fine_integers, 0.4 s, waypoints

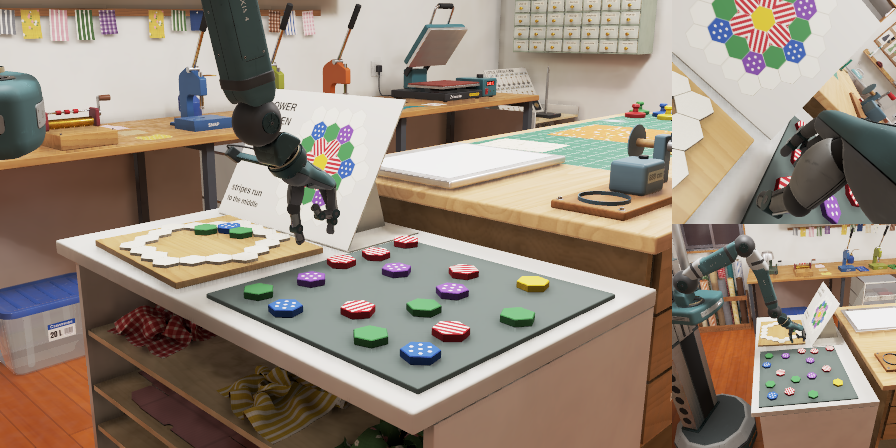R 571 197 61, 5 2 -100, 94 33 6, 34, tips 15 13 124, 16 80 125, 7 43 74. Base. Camera 137 -961 399, 36 90 -25, 92 -38 -1
57101,19726,6057,17978,25380,719,3356,1518,1319,12432,1554,8007,12521,660,4344,7419,0,0,0

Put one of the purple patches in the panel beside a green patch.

64330,5718,6063,22227,22239,1046,3461,1526,1299,12433,1550,8030,12519,661,4348,7378,5,0,-2
